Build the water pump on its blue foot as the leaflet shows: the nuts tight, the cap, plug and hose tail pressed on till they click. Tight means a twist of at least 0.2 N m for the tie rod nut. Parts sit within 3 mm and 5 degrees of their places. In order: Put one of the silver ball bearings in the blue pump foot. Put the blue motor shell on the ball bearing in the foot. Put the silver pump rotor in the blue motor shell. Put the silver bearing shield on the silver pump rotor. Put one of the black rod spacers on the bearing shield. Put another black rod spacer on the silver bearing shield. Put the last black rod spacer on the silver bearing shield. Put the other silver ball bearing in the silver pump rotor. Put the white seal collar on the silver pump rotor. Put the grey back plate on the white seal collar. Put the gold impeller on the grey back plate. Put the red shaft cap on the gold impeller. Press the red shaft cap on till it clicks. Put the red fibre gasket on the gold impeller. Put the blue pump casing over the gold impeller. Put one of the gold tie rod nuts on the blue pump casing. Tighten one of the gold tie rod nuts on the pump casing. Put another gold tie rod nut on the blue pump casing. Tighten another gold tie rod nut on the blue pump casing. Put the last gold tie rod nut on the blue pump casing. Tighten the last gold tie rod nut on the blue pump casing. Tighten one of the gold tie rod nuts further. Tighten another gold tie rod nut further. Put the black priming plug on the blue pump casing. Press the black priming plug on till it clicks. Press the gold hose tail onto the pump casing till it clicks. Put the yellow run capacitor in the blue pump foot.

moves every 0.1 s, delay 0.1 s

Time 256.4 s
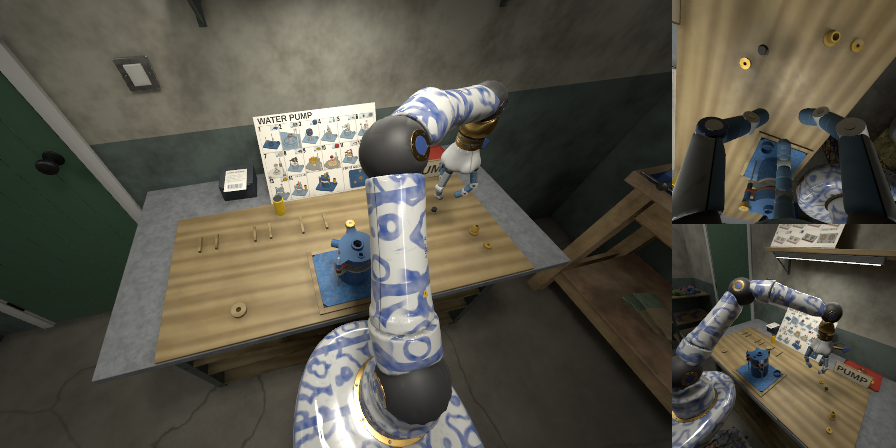C551 R573625386500600500522500402040t500472646i524514646m475514647e517552328

R498512513500467500500
R498512512500467500500
R499512512500467500500
R499512511500467500500
R498512511501467500500
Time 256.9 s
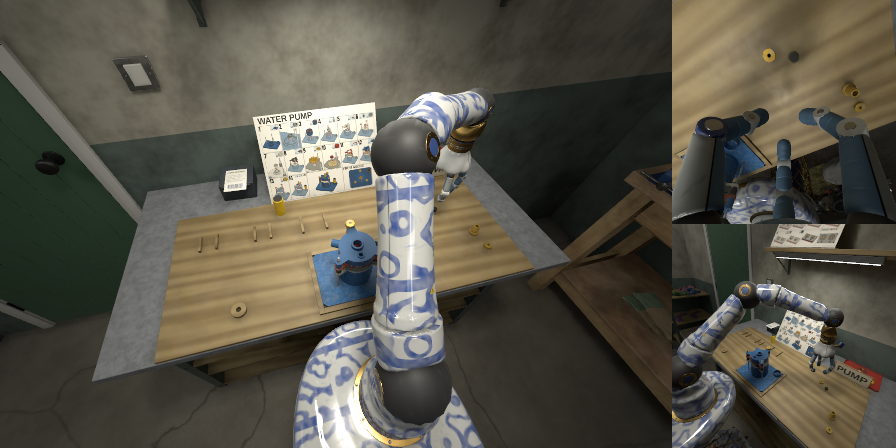C551 R572632393500600499575500434041t500472646i524514646m475514647e522554330

R498513511501467500500
R499513511500467499500
R499513511500467499500e505508507
R499513511500466500500
R498513510500467500500
